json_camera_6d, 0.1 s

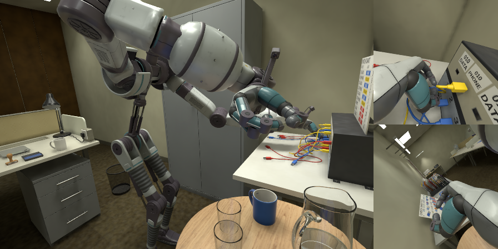R 168 7 301, 36 52 -77, -93 15 -33, 7, tips 24 39 133, 26 78 135, 9 54 93. L 836 79 1135, 64 73 -23, -47 13 -87, 0, tips 21 -43 133, 28 -71 136, 9 -54 87. Base. Camera 1251, -7 -97 -24
{"right": {"position": [0.168, 0.007, 0.301], "rotation": [0.056, -0.839, -0.542, -0.930, 0.153, -0.333], "gripper": 0.007, "thumb": [0.024, 0.039, 0.133], "index": [0.026, 0.078, 0.135], "middle": [0.009, 0.054, 0.093]}, "left": {"position": [0.836, 0.079, 1.135], "rotation": [0.609, -0.666, -0.430, -0.470, 0.134, -0.872], "gripper": 0.000, "thumb": [0.021, -0.043, 0.133], "index": [0.028, -0.071, 0.136], "middle": [0.009, -0.054, 0.087]}, "base": [0.000, 0.000, 0.000]}

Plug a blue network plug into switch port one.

{"right": {"position": [0.170, 0.009, 0.301], "rotation": [0.059, -0.838, -0.543, -0.930, 0.151, -0.334], "gripper": 0.007, "thumb": [0.024, 0.039, 0.133], "index": [0.026, 0.078, 0.135], "middle": [0.009, 0.054, 0.092]}, "left": {"position": [0.843, 0.083, 1.128], "rotation": [0.611, -0.664, -0.431, -0.471, 0.132, -0.872], "gripper": 0.000, "thumb": [0.027, -0.065, 0.122], "index": [0.031, -0.052, 0.124], "middle": [0.009, -0.054, 0.085]}, "base": [0.000, 0.000, 0.000]}
